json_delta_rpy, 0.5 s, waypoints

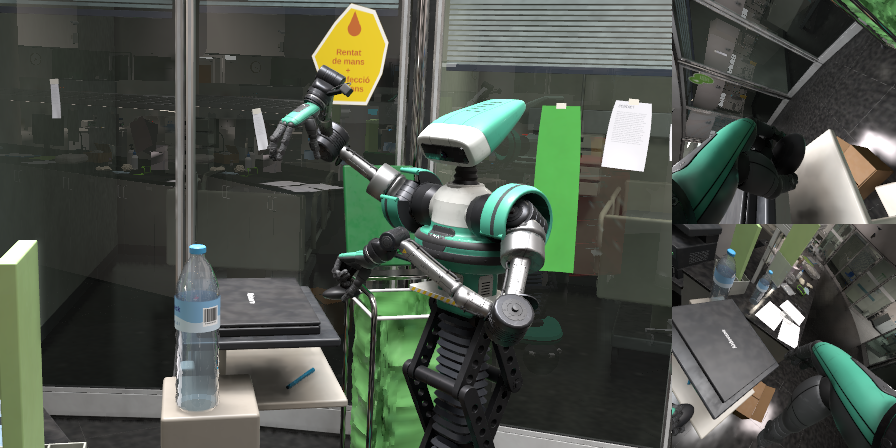R 441 -160 1514, 0 0 -100, 100 0 0, 96, tips 15 -12 123, 21 106 124, 4 106 125, -13 107 122, -28 104 102. L 371 -40 1169, 42 -21 -88, 21 97 -13, 20, tips 15 -28 125, 24 -93 128, 5 -33 87, -9 -33 68, -19 -34 62. Camera 1521 1549 1697, -57 -80 -17, -82 57 3

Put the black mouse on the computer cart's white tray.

{"right": {"position": {"x": 0.2, "y": 0.0, "z": 0.0}}, "left": {"position": {"x": 27.7, "y": -17.1, "z": -98.7}, "rotation": {"roll": -0.1, "pitch": 0.3, "yaw": -0.3}, "grip": 0.05, "thumb": {"thumb_x": 1.9, "thumb_y": -14.1, "thumb_z": -3.3}, "index": {"index_x": -1.8, "index_y": 6.6, "index_z": 1.7}, "ring": {"ring_x": -0.3, "ring_y": -0.3, "ring_z": -0.6}, "little": {"little_x": 0.6, "little_y": -0.3, "little_z": -0.3}}}
